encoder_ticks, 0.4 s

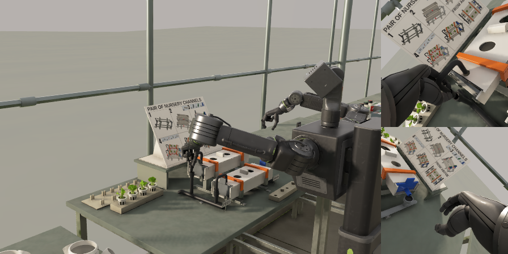R joints 117 82 -105 104 95 -56 2, 523 -377 1055, 13 5 -99, 93 34 14, 27, tips 12 19 104, 20 59 106, 6 60 106, -8 34 56, -18 33 50. L joints 116 46 -120 107 72 -48 57, 571 158 981, 3 -2 -100, -97 25 -3, 5, tips 12 -29 104, 20 -47 105, 5 -48 104, -9 -35 49, -18 -34 45. Torso joints 674. Base. Camera -517 1382 1545, 65 -72 -24, -74 -67 2
3380,2980,857,3228,3132,1411,2071,27,12,19,104,20,59,106,6,60,106,-8,34,56,-18,33,50,3371,2568,679,3265,2867,1506,2693,5,12,-29,104,20,-47,105,5,-48,104,-9,-35,49,-18,-34,45,674,0,0,2048

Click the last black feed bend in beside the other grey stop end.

3380,2980,857,3228,3132,1411,2071,28,12,20,104,20,59,106,6,59,106,-8,34,55,-18,33,50,3367,2561,663,3265,2851,1522,2711,0,13,-35,102,19,-42,104,5,-47,104,-9,-35,49,-17,-34,44,675,0,0,2048
